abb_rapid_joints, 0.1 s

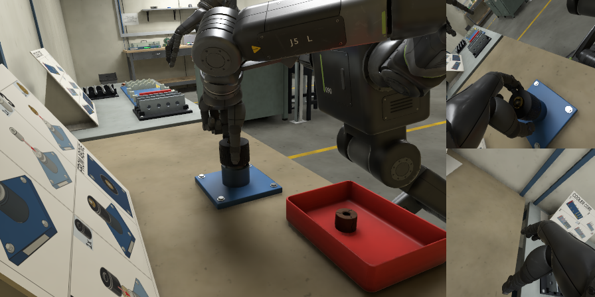R joints 122 41 -76 113 -98 98 -110, 470 -132 213, 0 0 -100, 100 0 0, 96, tips 15 -12 123, 21 106 124, 4 106 125, -13 107 122, -28 104 102. L joints -38 122 46 100 146 -69 -75, 439 251 82, 0 0 -100, 12 99 0, 64, tips 15 -7 124, 23 -86 125, 6 -86 125, -10 -41 64, -21 -39 58. Torso joints 187. Camera 545 820 295, -14 -93 -34, -98 17 -7
T_ROB_R: MoveAbsJ [122.1,41.0,-76.3,113.1,-97.8,98.2,-109.7], vmax, fine, tool0;
T_ROB_R: g_MoveTo 96.0;
T_ROB_R: Set_thumb [14.9,-12.0,123.1];
T_ROB_R: Set_index [21.1,105.6,124.2];
T_ROB_R: Set_middle [4.0,106.3,125.3];
T_ROB_R: Set_ring [-12.5,106.7,121.6];
T_ROB_R: Set_little [-28.2,104.3,102.2];
T_ROB_L: MoveAbsJ [-38.0,121.9,46.3,99.6,146.1,-68.7,-74.7], vmax, fine, tool0;
T_ROB_L: g_MoveTo 64.4;
T_ROB_L: Set_thumb [14.9,-6.8,124.1];
T_ROB_L: Set_index [23.4,-86.1,125.3];
T_ROB_L: Set_middle [6.1,-86.3,125.0];
T_ROB_L: Set_ring [-10.1,-41.0,63.9];
T_ROB_L: Set_little [-21.3,-38.8,58.2];
Set_torso [187.1];

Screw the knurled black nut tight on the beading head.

T_ROB_R: MoveAbsJ [122.1,41.0,-76.3,113.1,-97.9,98.2,-109.7], vmax, fine, tool0;
T_ROB_L: MoveAbsJ [-26.4,116.6,37.0,110.9,135.1,-52.3,-45.3], vmax, fine, tool0;
T_ROB_L: g_MoveTo 64.2;
T_ROB_L: Set_thumb [14.8,-6.7,124.2];
T_ROB_L: Set_index [23.4,-86.8,125.2];
T_ROB_L: Set_middle [6.1,-87.0,125.2];
T_ROB_L: Set_ring [-10.1,-41.0,65.4];
T_ROB_L: Set_little [-21.4,-38.8,59.5];
